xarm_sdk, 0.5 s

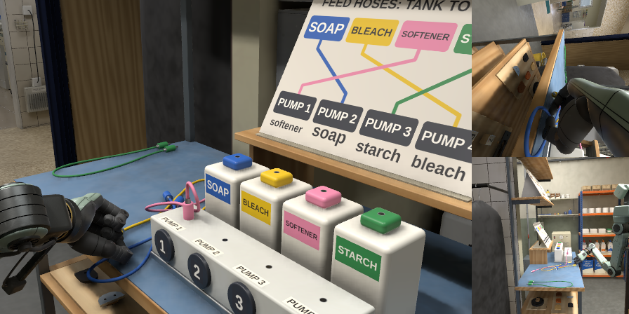R 472 214 7, 53 55 -64, -68 73 6, 0, tips 22 44 128, 25 66 130, 8 52 83, -14 51 72. Base. Camera 904 -453 443, -31 89 -32, 94 33 0
arm.set_servo_cartesian([471.8, 213.7, 6.6, 174.9, 49.8, -140.8])
arm.set_gripper_position(0)
arm.move_thumb(22.1, 43.7, 128.0)
arm.move_index(25.4, 66.1, 129.8)
arm.move_middle(8.3, 52.4, 83.2)
arm.move_ring(-13.6, 50.6, 72.3)
base.move(0.0, 0.0, 0.0)

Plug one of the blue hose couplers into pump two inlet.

arm.set_servo_cartesian([471.6, 213.7, 8.4, 174.9, 49.9, -140.8])
arm.set_gripper_position(39)
arm.move_thumb(22.4, 38.1, 129.0)
arm.move_index(24.2, 73.9, 130.3)
arm.move_middle(8.3, 52.7, 89.3)
arm.move_ring(-13.6, 48.6, 79.6)
